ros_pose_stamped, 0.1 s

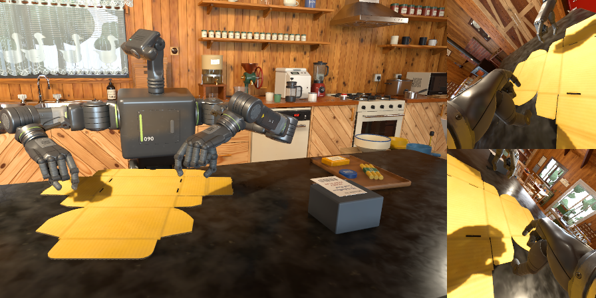R 465 -276 49, 20 16 -97, 76 60 26, 41, tips 15 8 118, 15 85 119, 6 43 75, -10 40 66, -21 39 59. L 559 35 86, 8 -25 -97, -31 91 -26, 41, tips 15 -8 118, 15 -86 119, 6 -43 75, -10 -40 66, -21 -39 59. Base. Camera 1272 -116 353, -92 29 -27, 30 95 1
right_pose: {position: {x: 0.4647, y: -0.2756, z: 0.0492}, orientation: {x: 0.430, y: 0.893, z: 0.119, w: 0.055}}
right_gripper: {position: 0.0414}
right_thumb: {thumb_x: 0.0148, thumb_y: 0.0080, thumb_z: 0.1176}
right_index: {index_x: 0.0154, index_y: 0.0855, index_z: 0.1191}
right_middle: {middle_x: 0.0064, middle_y: 0.0433, middle_z: 0.0747}
right_ring: {ring_x: -0.0096, ring_y: 0.0400, ring_z: 0.0664}
right_little: {little_x: -0.0208, little_y: 0.0390, little_z: 0.0592}
left_pose: {position: {x: 0.5586, y: 0.0351, z: 0.0858}, orientation: {x: -0.163, y: 0.978, z: -0.129, w: 0.018}}
left_gripper: {position: 0.0414}
left_thumb: {thumb_x: 0.0148, thumb_y: -0.0080, thumb_z: 0.1176}
left_index: {index_x: 0.0154, index_y: -0.0855, index_z: 0.1190}
left_middle: {middle_x: 0.0064, middle_y: -0.0432, middle_z: 0.0746}
left_ring: {ring_x: -0.0096, ring_y: -0.0402, ring_z: 0.0664}
left_little: {little_x: -0.0208, little_y: -0.0390, little_z: 0.0592}
base: {forward: 0.0000, left: 0.0000, turn_left: 0.000}

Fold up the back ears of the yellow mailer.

right_pose: {position: {x: 0.4646, y: -0.2755, z: 0.0494}, orientation: {x: 0.430, y: 0.893, z: 0.119, w: 0.055}}
right_gripper: {position: 0.0415}
right_thumb: {thumb_x: 0.0143, thumb_y: 0.0075, thumb_z: 0.1178}
right_index: {index_x: 0.0154, index_y: 0.0855, index_z: 0.1190}
right_middle: {middle_x: 0.0064, middle_y: 0.0433, middle_z: 0.0748}
right_ring: {ring_x: -0.0097, ring_y: 0.0402, ring_z: 0.0659}
right_little: {little_x: -0.0206, little_y: 0.0390, little_z: 0.0591}
left_pose: {position: {x: 0.5591, y: 0.0365, z: 0.0517}, orientation: {x: -0.158, y: 0.979, z: -0.128, w: 0.019}}
left_gripper: {position: 0.0415}
left_thumb: {thumb_x: 0.0144, thumb_y: -0.0075, thumb_z: 0.1178}
left_index: {index_x: 0.0154, index_y: -0.0856, index_z: 0.1190}
left_middle: {middle_x: 0.0064, middle_y: -0.0432, middle_z: 0.0745}
left_ring: {ring_x: -0.0097, ring_y: -0.0404, ring_z: 0.0659}
left_little: {little_x: -0.0206, little_y: -0.0390, little_z: 0.0591}
base: {forward: 0.0000, left: 0.0002, turn_left: 0.000}
